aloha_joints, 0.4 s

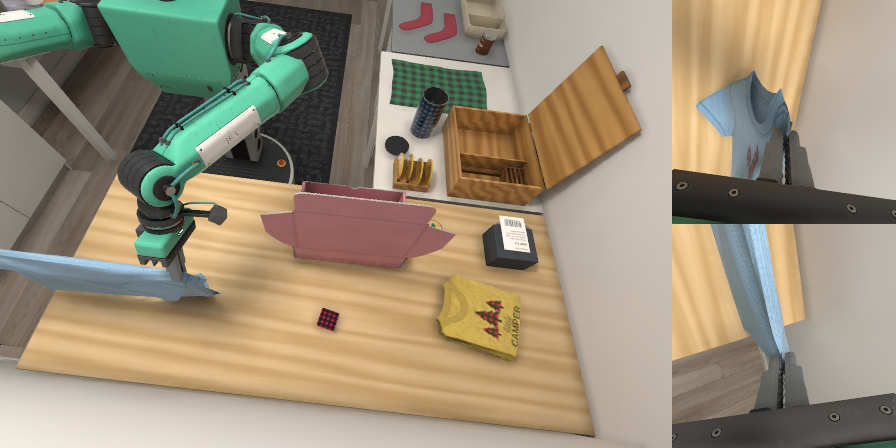R joints 111 20 -95 62 -91 81 -48, 821 -139 284, 43 0 -90, 90 0 43, 4. L joints 123 28 -119 65 107 -69 123, 820 246 284, 43 0 -90, 90 0 43, 4. Torso joints 515. Base. Camera 984 528 888, -46 1 -89, -11 99 7
[2.138, 0.482, -2.072, 1.138, 1.859, -1.205, 2.147, 0.04, 1.934, 0.354, -1.665, 1.083, -1.591, 1.413, -0.840, 0.03, 0.515, 0.000, 0.000, 0.000]

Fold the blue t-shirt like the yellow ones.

[2.198, 0.467, -2.063, 1.097, 1.872, -1.223, 2.119, 0.01, 1.995, 0.335, -1.646, 1.041, -1.599, 1.433, -0.865, 0.01, 0.514, 0.000, 0.000, 0.000]
